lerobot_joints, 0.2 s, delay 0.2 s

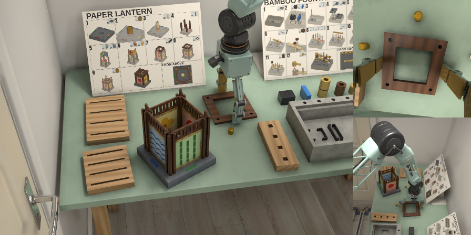R joints 58 46 112 0 21 -63, 412 -605 12, 0 0 -100, 9 -100 0, 151. Torso joints 147. Base. Camera 774 563 1019, -11 -74 -66, -99 16 -1
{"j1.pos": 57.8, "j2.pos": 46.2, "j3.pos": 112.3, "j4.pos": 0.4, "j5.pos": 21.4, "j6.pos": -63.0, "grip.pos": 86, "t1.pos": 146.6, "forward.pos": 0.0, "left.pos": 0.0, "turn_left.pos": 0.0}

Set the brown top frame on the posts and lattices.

{"j1.pos": 57.0, "j2.pos": 41.2, "j3.pos": 112.1, "j4.pos": -0.6, "j5.pos": 26.7, "j6.pos": -63.2, "grip.pos": 79, "t1.pos": 146.8, "forward.pos": -0.1, "left.pos": 0.0, "turn_left.pos": 0.0}
